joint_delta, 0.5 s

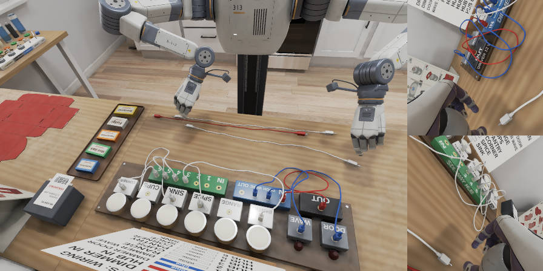R joints 108 37 -125 135 51 -92 103, 430 -201 893, -4 -35 -94, 99 -13 0, 13, tips 15 27 124, 15 67 125, 6 43 74, -10 40 66, -21 39 60. L joints 78 82 -91 122 44 -55 29, 503 393 891, 12 36 -93, -94 33 0, 14, tips 15 -26 124, 15 -67 125, 6 -44 74, -10 -40 66, -21 -39 60. Torso joints 652. Base. Camera 1011 91 1485, -61 -25 -75, -25 96 -12

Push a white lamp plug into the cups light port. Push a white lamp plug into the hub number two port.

R487477490494501476504501t500499501i500500500m500500500r500500500l501500499 L490492494506460488519500t500501500i500500500m500500500r500500500l500500500
